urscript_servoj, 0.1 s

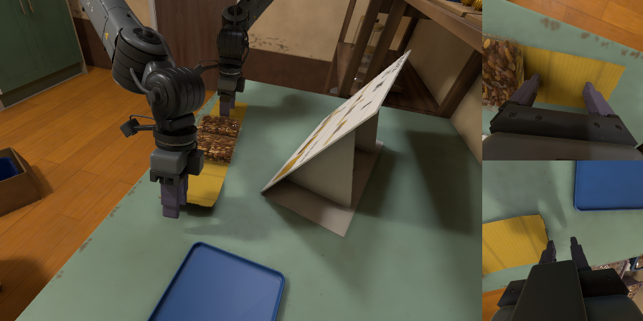R joints 10 13 -21 69 -14 -66 -22, 486 -240 48, 17 -12 -98, 81 -55 21, 31. L joints -19 9 -56 88 29 -67 85, 133 14 14, 0 0 -100, -83 56 0, 84. Torso joints 662. Base. Camera 825 -298 432, -68 37 -63, 42 90 8
servoj([0.1732, 0.2233, -0.3646, 1.2033, -0.2490, -1.1538, -0.3882]) # right
rq_move(170) # right
servoj([-0.3310, 0.1548, -0.9801, 1.5276, 0.5062, -1.1714, 1.4796]) # left
rq_move(28) # left
set_torso([0.662])
set_base([0.000, 0.000, 0.0000])

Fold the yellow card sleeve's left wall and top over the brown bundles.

servoj([0.1576, 0.2182, -0.3535, 1.2273, -0.2618, -1.1749, -0.3835]) # right
rq_move(167) # right
servoj([-0.3303, 0.1492, -0.9753, 1.5168, 0.5017, -1.1630, 1.4821]) # left
rq_move(27) # left
set_base([0.000, 0.000, -0.0005])
